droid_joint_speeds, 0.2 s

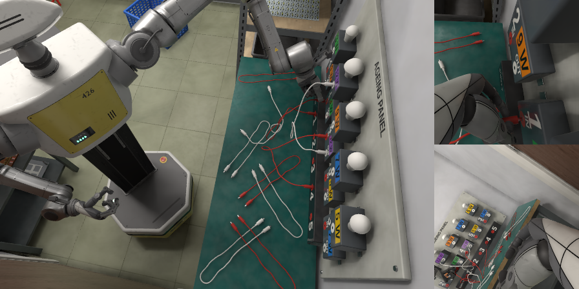R joints -45 32 -32 114 -29 35 123, 209 -106 898, 9 99 8, 99 -8 -8, 10, tips 17 32 122, 18 70 123, 6 47 80, -11 43 71. L joints 42 108 -81 109 63 -34 -172, 509 699 1000, 79 -10 -60, 46 -54 70, 0, tips 18 -39 122, 19 -62 124, 7 -48 68, -11 -46 60. Torso joints 796. Base. Camera 687 -7 1868, -33 30 -90, 70 72 -2

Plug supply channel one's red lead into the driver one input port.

[0.00, 0.00, 0.00, -0.01, 0.00, 0.00, 0.00, 0.90, 0.000, 0.000, 0.000, 0.000, 0.000, 0.000, 0.000, 0.000, 0.000, 0.000, 0.000, 0.000, 0.87, -0.02, -0.92, -0.03, -0.03, 0.04, 0.01, 1.00, 0.000, 0.000, 0.000, 0.000, 0.000, 0.000, 0.000, 0.000, 0.000, 0.000, 0.000, 0.000, 0.003, 0.000, 0.000, 0.00]
